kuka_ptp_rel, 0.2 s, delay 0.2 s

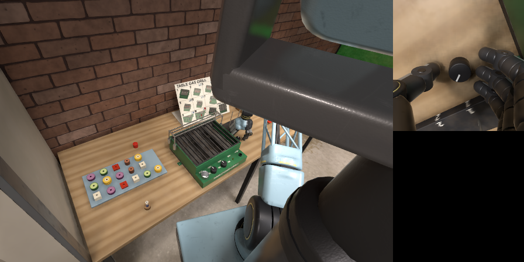R joints 27 60 3 84 -4 37 -98, 749 -318 24, 0 1 -100, 25 97 1, 54, tips 0 -40 176, 30 38 178, 0 37 178, -30 38 178. Torso joints 596. Base. Camera -72 294 947, 69 -26 -68, -27 -96 9

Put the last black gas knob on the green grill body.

GRIP(31.0)
SET_thumb({thumb_x 0.0, thumb_y 6.5, thumb_z 0.0})
SET_index({index_x 0.0, index_y -6.8, index_z 0.0})
SET_middle({middle_x 0.0, middle_y -7.1, middle_z 0.0})
SET_ring({ring_x 0.0, ring_y -6.8, ring_z 0.0})
